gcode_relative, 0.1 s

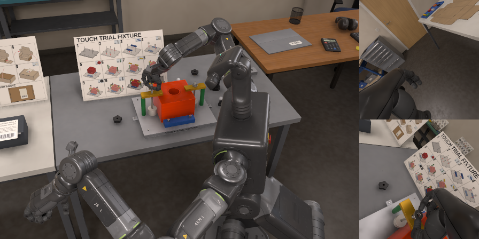R 439 -258 157, -6 5 -100, 87 -49 -8, 9, tips 17 29 107, 19 63 109, 6 45 64, -10 42 58, -22 41 52. L 523 450 212, 0 0 -100, -89 -45 0, 61, tips 15 -9 125, 24 -85 125, 6 -84 126, -10 -41 66, -22 -40 59. Base. Camera 74 919 1084, 15 -73 -67, -97 -23 4

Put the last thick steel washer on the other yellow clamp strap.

T1 G91 G1 X0.1 Y0.3 Z-1.9 A0.0 B0.0 C0.0 S0.0
T2 G91 G1 X0.0 Y0.0 Z0.0 A0.0 B0.0 C0.0 S60.2
